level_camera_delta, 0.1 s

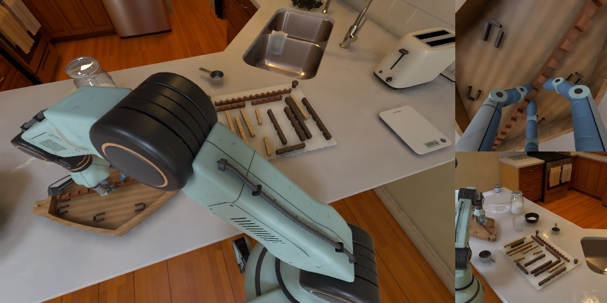R -374 557 210, 1 100 -2, -27 2 96, 28, tips 0 -7 146, 24 16 147, -25 16 147. Base. Camera 596, 0 86 52, 100 0 0

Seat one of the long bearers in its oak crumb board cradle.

R500500500500500500485t500511494i497492498m503493498
